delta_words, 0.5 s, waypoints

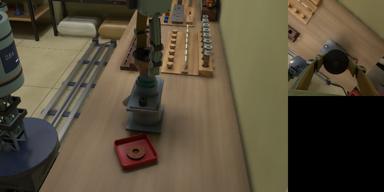R 15 405 768, 0 100 0, 37 0 -93, 88. Camera 637, 1 57 82, 100 -1 0

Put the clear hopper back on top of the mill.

R down 1 away 1 tipaway 0 open 20
